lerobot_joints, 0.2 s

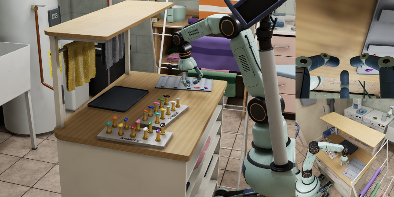R joints 32 10 94 -2 73 77, 356 -254 900, -21 -6 -98, -30 -95 12, 24, tips 0 -20 133, 17 10 133, -18 10 133. Torso joints 82. Base. Camera -60 1735 1600, 29 -89 -36, -95 -31 0
{"j1.pos": 32.5, "j2.pos": 9.9, "j3.pos": 94.5, "j4.pos": -2.4, "j5.pos": 73.3, "j6.pos": 77.0, "grip.pos": 17, "thumb_x.pos": 0.0, "thumb_y.pos": -19.9, "thumb_z.pos": 132.8, "index_x.pos": 17.3, "index_y.pos": 9.9, "index_z.pos": 132.8, "middle_x.pos": -17.7, "middle_y.pos": 10.1, "middle_z.pos": 132.8, "t1.pos": 82.5, "forward.pos": 0.0, "left.pos": 0.0, "turn_left.pos": 0.0}

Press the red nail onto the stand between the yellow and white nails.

{"j1.pos": 37.0, "j2.pos": 12.9, "j3.pos": 92.2, "j4.pos": -3.6, "j5.pos": 72.7, "j6.pos": 69.1, "grip.pos": 17, "thumb_x.pos": 0.0, "thumb_y.pos": -20.5, "thumb_z.pos": 133.0, "index_x.pos": 17.5, "index_y.pos": 9.8, "index_z.pos": 133.0, "middle_x.pos": -17.6, "middle_y.pos": 10.4, "middle_z.pos": 132.7, "t1.pos": 82.5, "forward.pos": 0.0, "left.pos": 0.0, "turn_left.pos": 0.0}
